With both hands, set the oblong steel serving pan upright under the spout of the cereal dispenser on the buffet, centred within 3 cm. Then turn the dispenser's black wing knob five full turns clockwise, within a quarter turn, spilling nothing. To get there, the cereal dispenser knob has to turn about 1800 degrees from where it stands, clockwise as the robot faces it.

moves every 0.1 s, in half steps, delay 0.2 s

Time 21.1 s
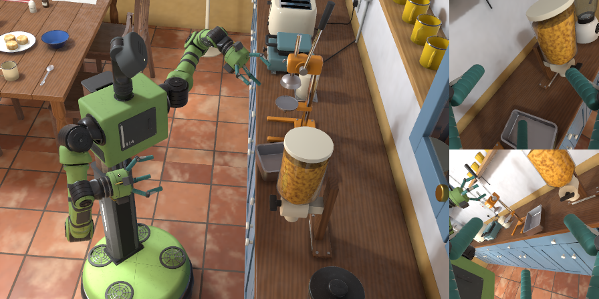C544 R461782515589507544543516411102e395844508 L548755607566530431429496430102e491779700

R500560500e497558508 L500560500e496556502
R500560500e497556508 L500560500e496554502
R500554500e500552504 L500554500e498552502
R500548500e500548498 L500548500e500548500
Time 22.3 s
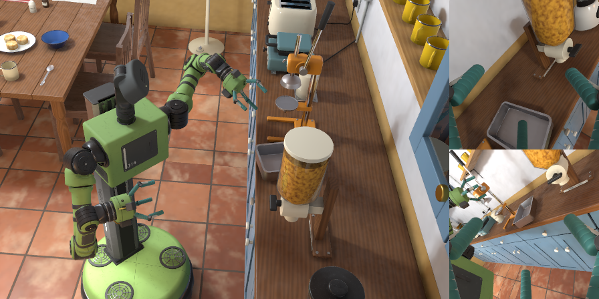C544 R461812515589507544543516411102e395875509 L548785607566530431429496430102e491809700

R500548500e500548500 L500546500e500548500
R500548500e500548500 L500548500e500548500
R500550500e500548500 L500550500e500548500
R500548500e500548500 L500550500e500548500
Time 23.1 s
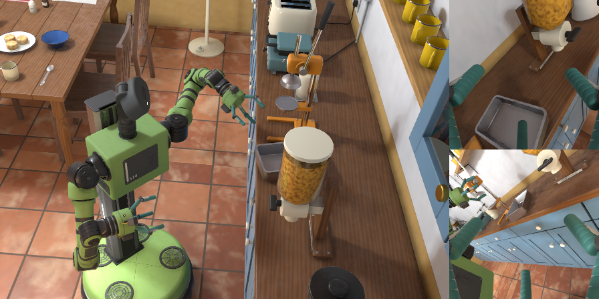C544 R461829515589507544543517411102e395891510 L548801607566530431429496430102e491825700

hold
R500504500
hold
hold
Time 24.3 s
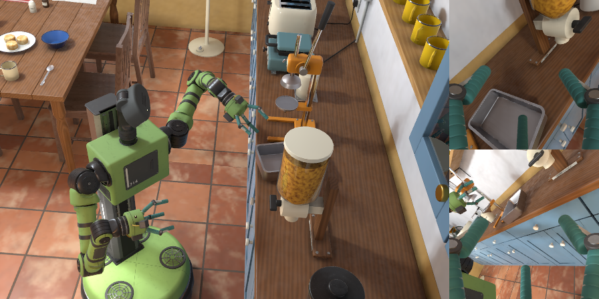C544 R475836521592511538535526410085e401896508 L554811602571537440437493422082e497821697

R614510559518520518500e589482518 L543548477506472517500
R614510561518520520493e596480525 L538550480506472517492
R614510563520520520500e601476532 L536552488506472517500
R611510565520520520494e600472540 L533552492508472519493
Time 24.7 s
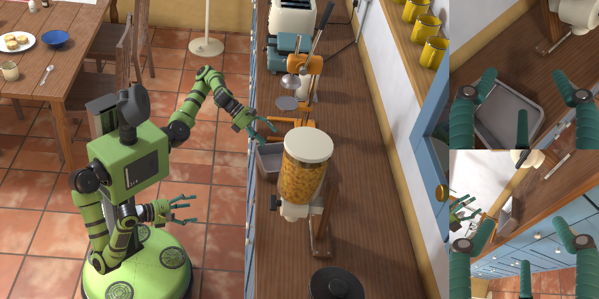C544 R496838531594519529520540410071e417893512 L562819597576548455454490412067e506811689

R609510565520522520500e597470547 L531554495508472519500
R609510567520522522492e593462551 L528554499508472519497
R609512569522524523500e583448534 L526556503506472519500
R609514569522524523500e573432514 L524554505506472519500
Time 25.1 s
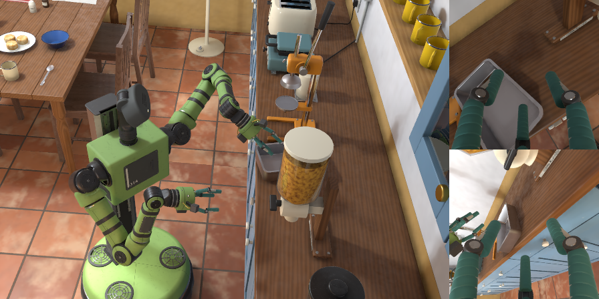C544 R516840543594528520502552415056e435887520 L568829596576559472472490405056e512803680

R607516567523524525500e566418504 L521554506506472519500
R604518562523526525500e566408508 L519554508508472517500
R596522557525526525500e562406517 L519552510508472517500
R587526552525526525500e557414529 L517552510508472519500
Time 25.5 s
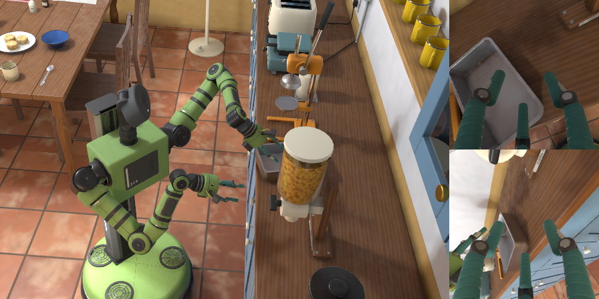C544 R533842554591539512484562423056e445878522 L572838597572567486488492401056e515799674

R574530543525526527500e548422534 L515548510506472519500
R563532533525526527500e539428533 L513546508506474519500
R544532519522522523500e528438521 L511538507506478515500
R529526509518518516500e517458514 L509528505505482513500
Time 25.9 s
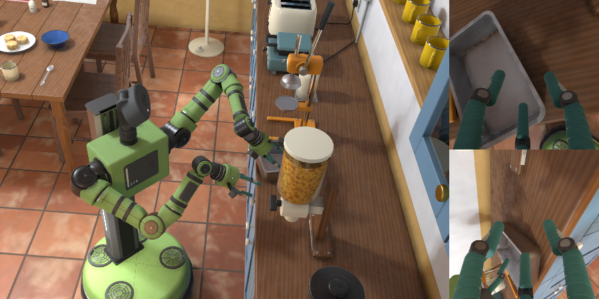C544 R549847563585553504461568437056e456862526 L575847599565576502507496400056e520794665

R514518502511510509500e508474503 L506516503
Re504490502
L500502500500500500500
L498500500
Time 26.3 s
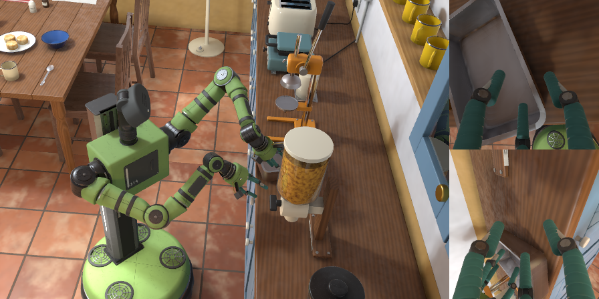C544 R554852565580560502449569449056e460853529 L577852599559580510518500402056e523793659

hold
L502502500
L508514501
L518532504
L526550505
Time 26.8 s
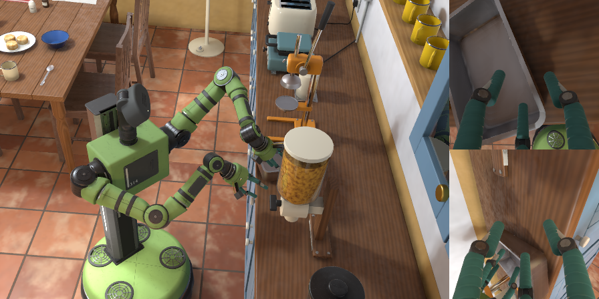C544 R554852565580560502449569449056e460853529 L577852600559580510518500402056e523793659

L532562506
L530558505
L522546504
L512526503
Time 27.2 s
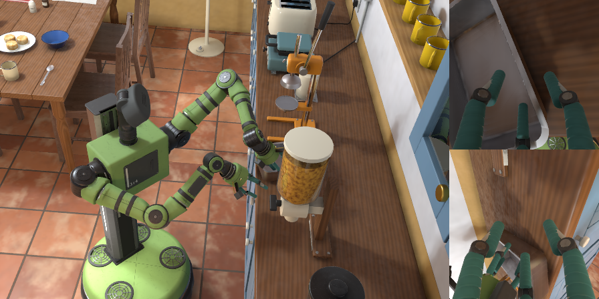C544 R554852565580560502449569449056e460853529 L582862600559580511518500402056e527797658

hold
hold
L500500498500500500460
L500500498500500500460
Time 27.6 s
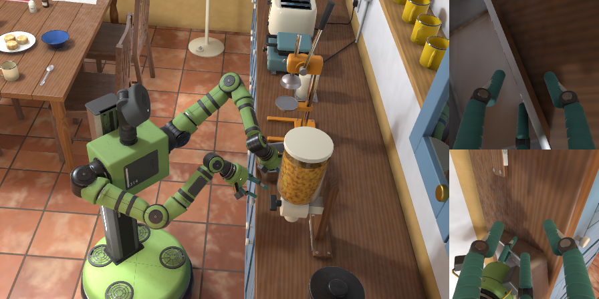C544 R554852565580560502449569449056e460853529 L584866601559580511518500402056e528799658

L500500500500500500460
L500500500500500500460
L500500500500500500477
hold
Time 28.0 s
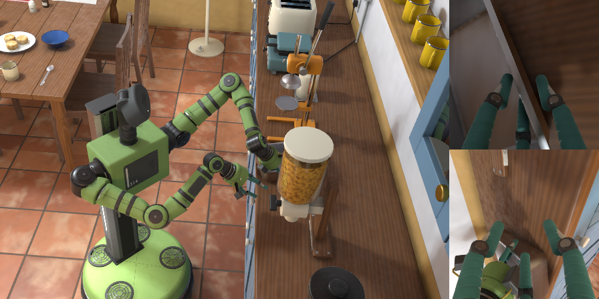C544 R554852565580560502449569449056e460853529 L584866601559580511518500402022e528799657

hold
hold
hold
hold
L490500499500510500500
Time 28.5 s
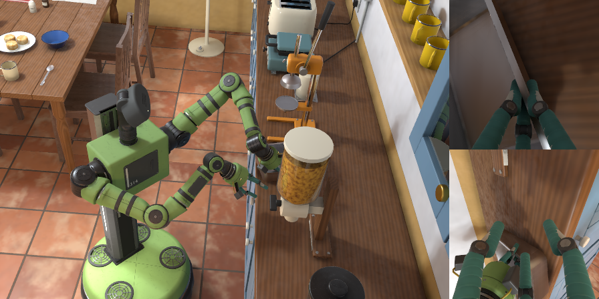C544 R554852565580560502449569449056e460853529 L584866601559580511518500402007e528799657

L478500499500520500500
L462500500500532500500
L456500501500540500500
L451502502500544500500
L453502503500544500500
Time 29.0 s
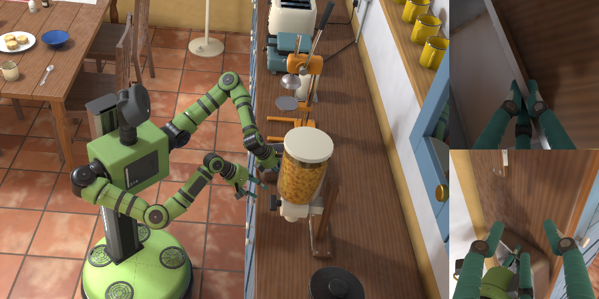C544 R554852565580560502449569449056e460853529 L580866601560580502504500400007e526802666

L455502507502544500500
L457502507502544500500
L459500509502544500500
L458500511502544500500
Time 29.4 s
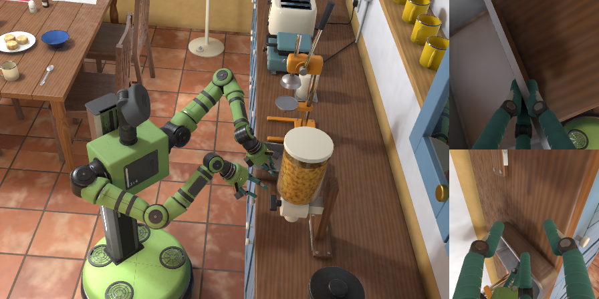C544 R554852565580560502449569449056e460853529 L572866601559580487479500402007e520804674

L462500512502544500500
L464502512500544500500
L466502512500544500500
L468502514502544500500
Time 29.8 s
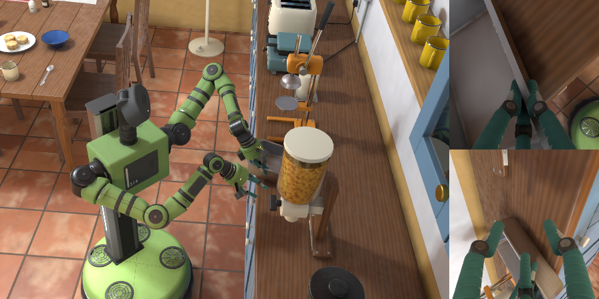C544 R554852565580560502449569449056e460853529 L564866603552580469449500414007e507803684

L470502515502544500500
L474502515502544500500
L476502513502544500500
L478502514502544500500
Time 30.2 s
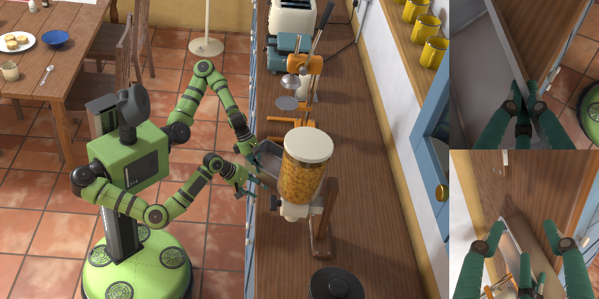C544 R554852565580560502449569449056e460853529 L558866605543580458430500429007e500804688

L480502514502544500500
L482502514502546500500
L484502512502546500500
L487502511502546500500
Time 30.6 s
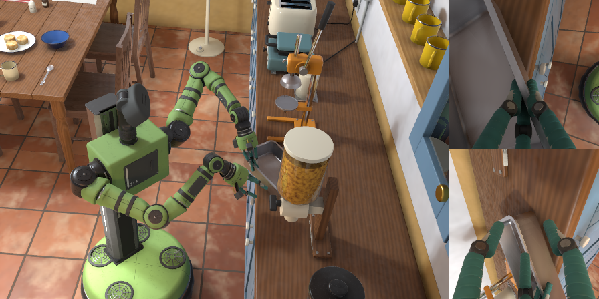C544 R554852565580560502449569449056e460853529 L554866608527580447411500454007e496814694

L489502509502544500500
L491502509502544500500
L493502507502538498500
L495502506502530498500
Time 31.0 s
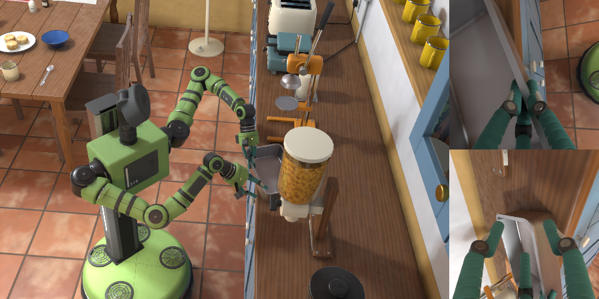C544 R554852565580560502449569449056e460853529 L551866610511580441402500481007e499821696

L498502502502518498500
hold
hold
L502502500500502500500
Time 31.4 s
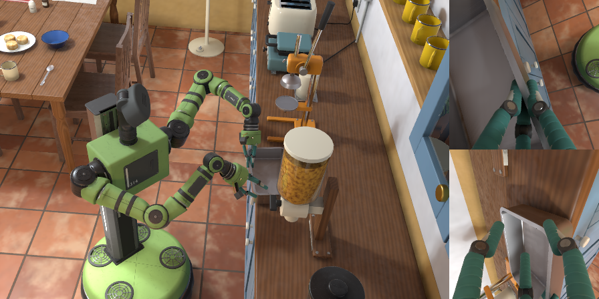C544 R554852565580560502449569449056e460853529 L550866611502580440400500497007e501823695

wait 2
R508510501e500492496
R514522502e499488492
R522536499e499484490
R526544499e501488494
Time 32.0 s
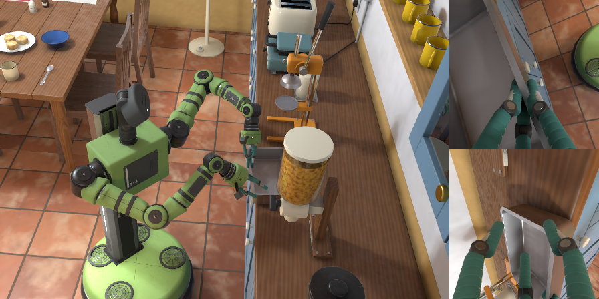C544 R555852566580560502449569449056e460852529 L550866611501580440400500498007e501823695

R530548499e502488498
R530546499e502488500
R526538501500500500500e504490504
R520530500e503496506
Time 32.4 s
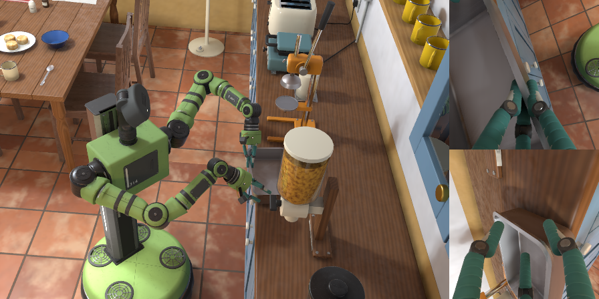C544 R559859565580560502449569449056e460850528 L550866611501580440400500498007e501823695

R512518501e502498504
hold
hold
R500500500500500500460
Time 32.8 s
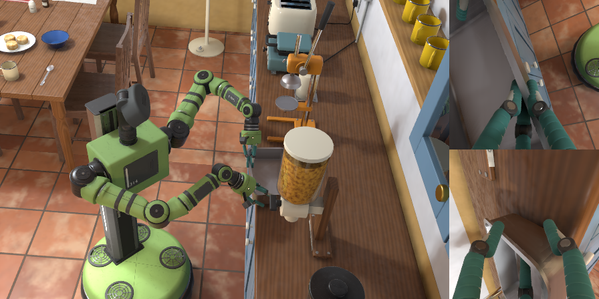C544 R563865566580560502449569449056e460849529 L550866611501580440400500498007e501823695

R500500500500500500460
R500500500500500500460
R502502500500500500467
hold
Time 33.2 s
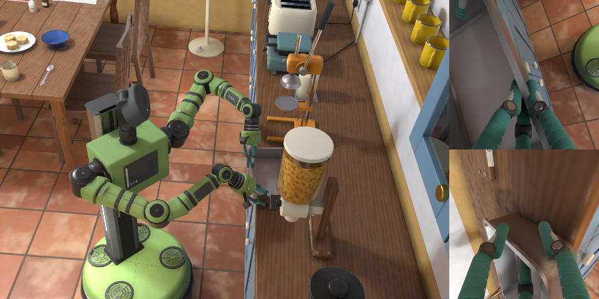C544 R563865566580560502449569449020e460849529 L550866611501580440400500498007e501823695

R503500494
hold
hold
R503490492 L500490498
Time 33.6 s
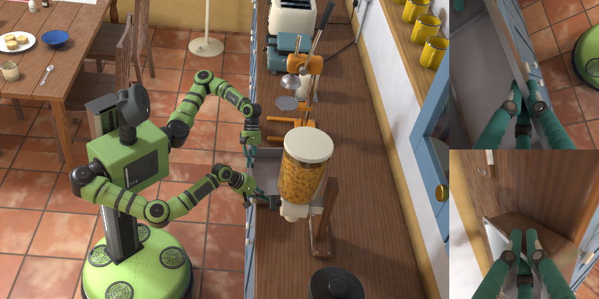C544 R563865566580560502449569449007e460849529 L550866611501580440400500498007e501823695

R502480486500504500500e499476492 L503480492
R503474460500506500500e494466479 L508472469500504500500
R502474434500510498500e491470471 L513474443502508498500
R503482404500514498500e482484462 L520482416500512498500
R503492388498516498500 L524492400500516498500
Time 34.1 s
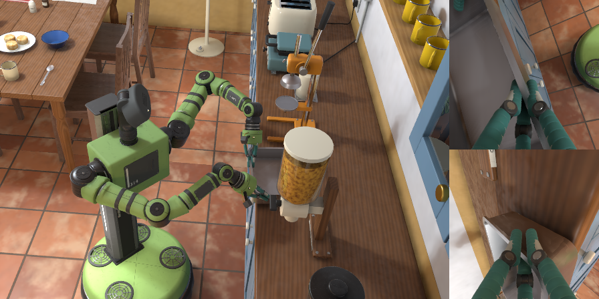C544 R563863564579561501448569449007e460846528 L551864609500580440400499499007e503823694

R502498381498516500500 L522498392500516500500
R500498381498516500500 L520498392498514500500
R501496381500514498500 L516496391498512498500
R503496382500512498500 L517496389498510498500
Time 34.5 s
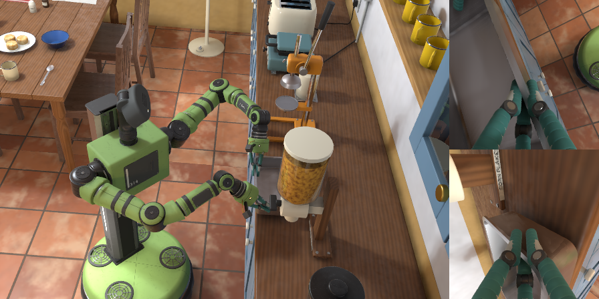C544 R563861547579561495444569453007e457844521 L555862592495581441400499507007e521828684

R508496380 L517496389e575568392
R512496381498506498500 L517496389e561554386
R513496385498506498500 L516496393498504498500e547540393
R513498391 L514496399
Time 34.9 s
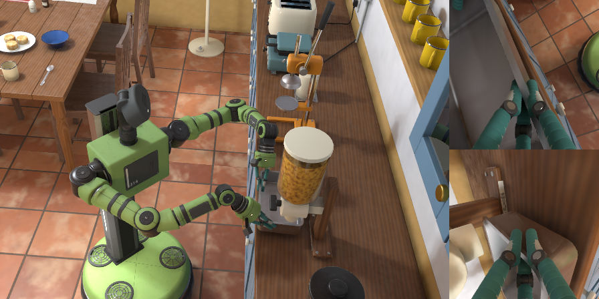C544 R565861523579561491441569457007e453843515 L559862569491581442401499513007e540843660

R511500405 L512498413
R509504423 L508504428
R506512444 L505512452
R504518464 L503518472
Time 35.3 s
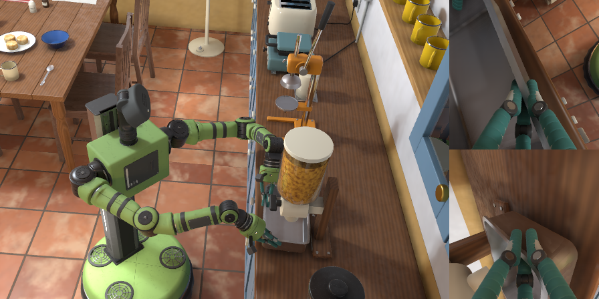C544 R567862505579561490441569458007e454841516 L562863551491581442401499514007e546848642

R502520482 L501518488
R501516490 L500514498
hold
hold
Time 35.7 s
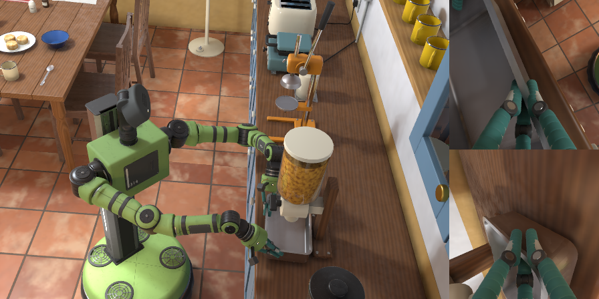C544 R568865500579560489441569458007e454842517 L563866546491581442401500514007e546849639

hold
R498504496500502500533 L498502502498500500533
hold
R500502498
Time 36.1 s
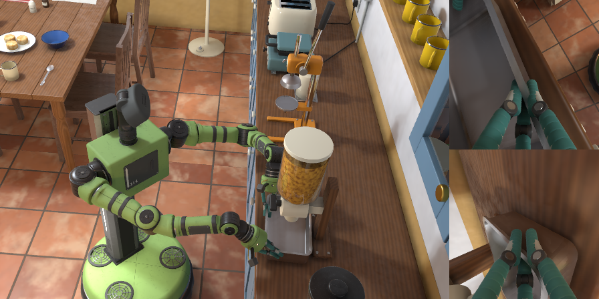C544 R568865500579560489441569458008e454842517 L563866546492581442401500514007e546849639

hold
hold
hold
R496494502 L501490506
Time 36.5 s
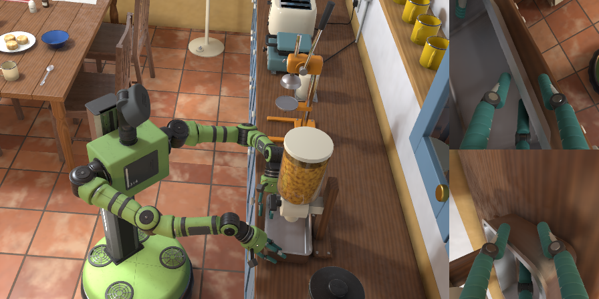C544 R568866499579560488441569458040e454843517 L562867546492580441401500514040e546850640

R488484503 L502470516
R477468503 L503444529
R467456504 L500426536498498498500
R461450506 L486420531497490494500
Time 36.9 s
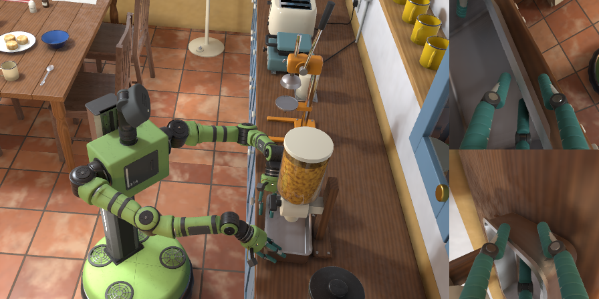C544 R566864499579560488441569458040e452842514 L563864548492580441401500514040e546848641

R459448505 L468428518492478485500
R456448501 L451442502488470479500
R449450490 L448450494485466476500
R444452476 L451456488485466476506
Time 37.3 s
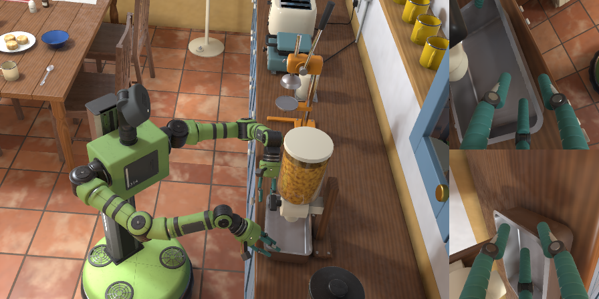C544 R560856500579560488441569458040e448841508 L561851552499579439400505508040e546844644

R446456462 L457460485487464476500
R451460452 L460468479489464477510
R456462447 L467470476489464477500
R462466447 L471474475489464477506
